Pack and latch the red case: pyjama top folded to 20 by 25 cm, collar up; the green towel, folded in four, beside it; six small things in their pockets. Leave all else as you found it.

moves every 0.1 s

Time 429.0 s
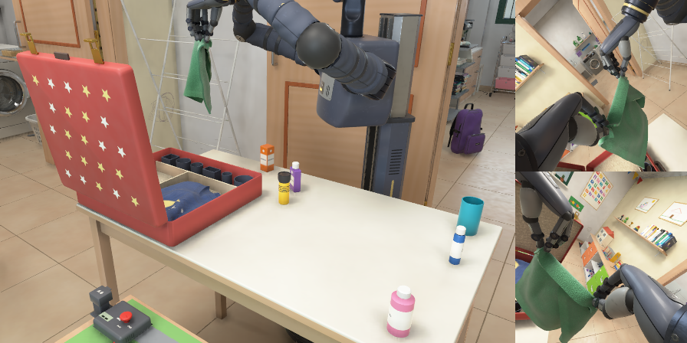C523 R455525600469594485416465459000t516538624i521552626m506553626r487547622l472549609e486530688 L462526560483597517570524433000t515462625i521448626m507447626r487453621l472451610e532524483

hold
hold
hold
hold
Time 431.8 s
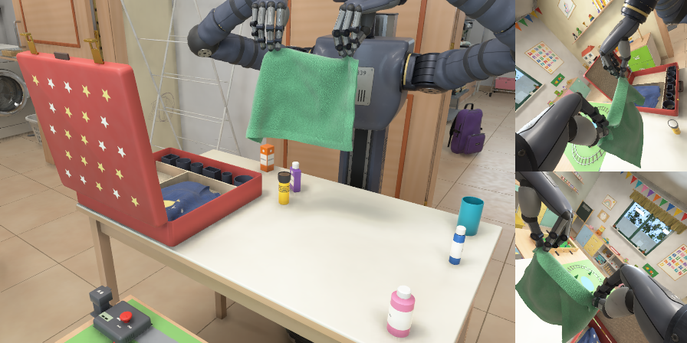C523 R511526496494594466483465408000t517538624i521552626m506553626r487547622l472549609e459530573 L548526478476597496596524516000t514461625i521448626m507447626r487453621l472451610e651525488

R499499501 B500500530
L499499501 B500500521
R498500501 L498499501 B500500511
R498500501
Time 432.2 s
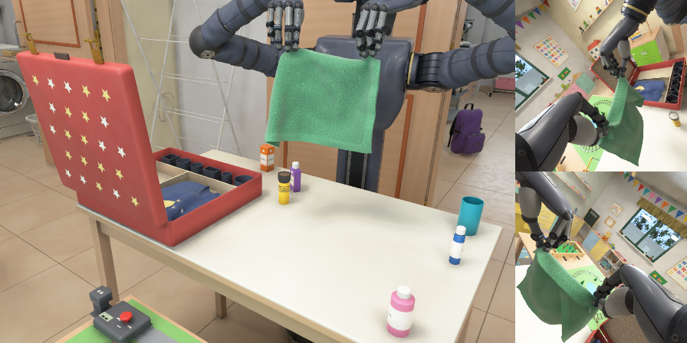C523 R518525491496594465490465407000t517538624i521552626m506553626r487547622l472549609e461530564 L556526475476597495594524523000t514461625i521448626m507447626r487453621l472451610e659525493

hold
hold
L500500500
hold
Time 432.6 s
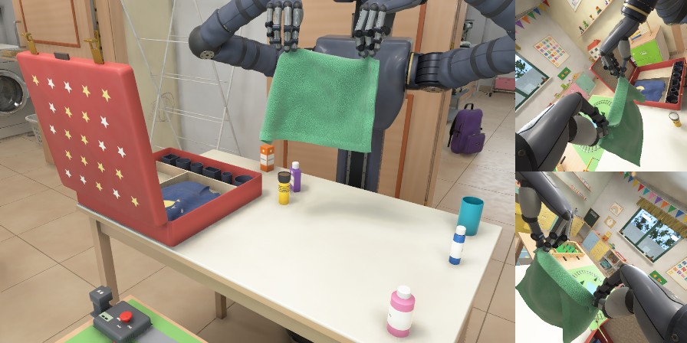C523 R518525491496594465489465407000t517538624i521552626m506553626r487547622l472549609e461530565 L556526476476597494594524523000t514461625i521448626m507447626r487453621l472451610e658525493

hold
hold
hold
hold
